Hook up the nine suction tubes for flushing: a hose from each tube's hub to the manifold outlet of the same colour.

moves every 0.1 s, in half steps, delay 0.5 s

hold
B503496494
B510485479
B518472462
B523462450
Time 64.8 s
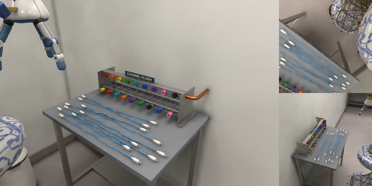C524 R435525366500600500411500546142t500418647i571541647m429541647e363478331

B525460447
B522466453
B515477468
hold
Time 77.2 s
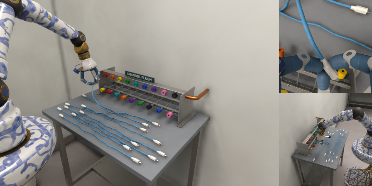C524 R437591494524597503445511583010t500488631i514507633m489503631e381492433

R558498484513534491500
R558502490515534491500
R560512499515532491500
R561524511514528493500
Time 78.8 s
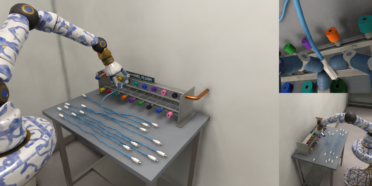C524 R474594491542591505509490599010t500488631i514507633m489503631e390503443

R505498505
R505500505
R505500503
R503496503
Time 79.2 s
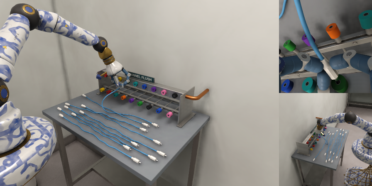C524 R476593492543590505509490599010t500488631i514507633m489503631e390504443

R499492504
R499490504t500503499
R499490504m507500496
Rm507500496
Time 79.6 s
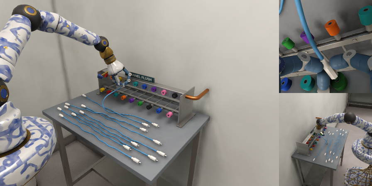C524 R477593493543590505509490599010t500488631i514507633m489503631e391504443

hold
hold
R503498505
R504498509t500507496i484493489m512497491
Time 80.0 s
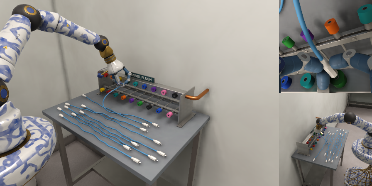C524 R477592493543590505509490599009t500488630i515506633m489502631e391504443

R505498512t500513492i477489482m518494485
R507498512t500514490i476489480m520494483
R511498515
R512498517m517497486
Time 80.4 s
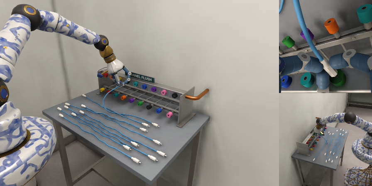C524 R477591493543590505509490599009t500488631i515506633m490502631e391504443

R514498520
R515498520
R515496520
hold
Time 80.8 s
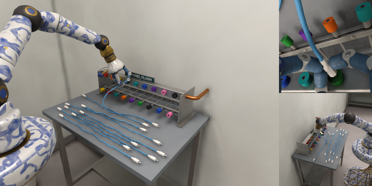C524 R477592494543590505509491599007t500489631i514506632m492497629e392505444

hold
hold
R506500508t500512493i480493486m514500489
R501500502t500510495i482494489m512502492e492500500
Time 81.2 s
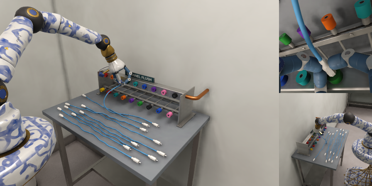C524 R478591496543590505509491599008t500488631i514504632m492496629e393506444

R497500497t500509496i484495491m510503494e490498500
R495500495t500507497i486495492m509503495e490496498
R495502495i486494492m509502495
Ri487493492m509501495
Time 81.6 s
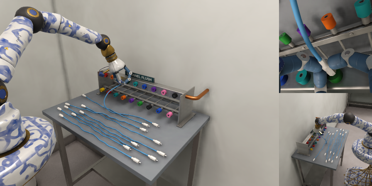C524 R478591496543590505508491599008t500488630i514504632m492496629e394506444

R498500500t500505497i487493492m508501495
Rt500504498i488493493
Rm508501496
R499500498t500500499i493496495m502502498
